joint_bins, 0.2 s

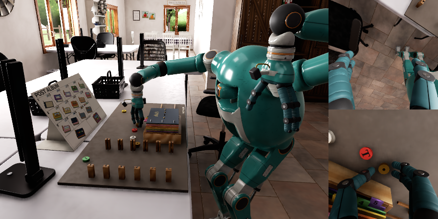R joints 79 64 -54 100 -101 90 -47, 518 -236 779, -1 1 -100, 15 -99 -1, 37, tips 0 -27 145, 12 27 147, -12 26 147. L joints 85 129 -42 120 -56 96 -66, 319 424 1053, 0 0 -100, 0 -100 0, 126, tips 0 75 145, 12 -74 147, -12 -74 147. Torso joints 394. Base. Camera 776 847 1275, -33 -88 -35, -94 35 1

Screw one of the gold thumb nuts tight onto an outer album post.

127 127 127 127 127 127 128 74 128 128 128 128 128 128 128 128 128 128 128 128 128 128 128 128 255 128 128 128 128 128 128 128 128 128 128 128 128 128
